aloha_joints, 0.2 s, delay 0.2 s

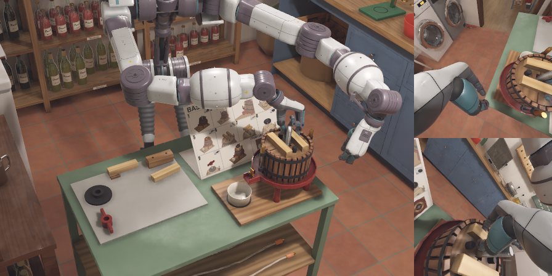R joints 98 0 -82 80 77 -53 -32, 674 373 240, 32 9 -94, -22 98 2, 10, tips 22 36 153, 24 78 155, 9 56 78. L joints 103 44 -77 40 99 -90 -27, 820 511 246, -53 -3 -85, -76 47 45, 3, tips 21 -41 153, 24 -76 155, 9 -54 93. Torso joints 496. Base. Camera 2112 -333 1449, -76 20 -62, 23 97 3
[1.802, 0.767, -1.350, 0.694, 1.726, -1.569, -0.473, 0.03, 0.021, -0.041, 0.153, 0.024, -0.076, 0.155, 0.009, -0.054, 0.093, 1.708, 0.007, -1.428, 1.391, 1.349, -0.928, -0.553, 0.09, 0.022, 0.036, 0.153, 0.024, 0.078, 0.155, 0.009, 0.056, 0.078, 0.496, 0.000, 0.000, 0.000]

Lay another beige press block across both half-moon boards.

[1.803, 0.767, -1.350, 0.694, 1.726, -1.569, -0.473, 0.03, 0.021, -0.041, 0.153, 0.024, -0.076, 0.155, 0.009, -0.055, 0.092, 1.709, 0.008, -1.427, 1.393, 1.349, -0.930, -0.552, 0.11, 0.022, 0.034, 0.153, 0.024, 0.079, 0.155, 0.009, 0.056, 0.078, 0.496, 0.000, 0.000, 0.000]
